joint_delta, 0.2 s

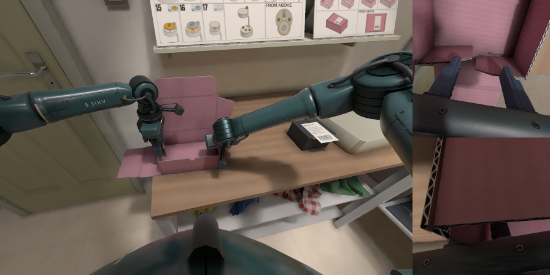R joints 101 15 -125 98 -124 57 -89, 543 -56 29, 58 -1 -82, -13 99 -11, 20. L joints 90 38 -94 94 -89 86 -29, 482 160 81, -1 -1 -100, -100 -7 1, 54. Torso joints 295. Base. Head 0 43. Camera 107 -1 468, 74 0 -68, 0 -100 0

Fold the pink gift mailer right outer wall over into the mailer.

R477479486477478507522505 L486501490500487484500501 T497 B500500500
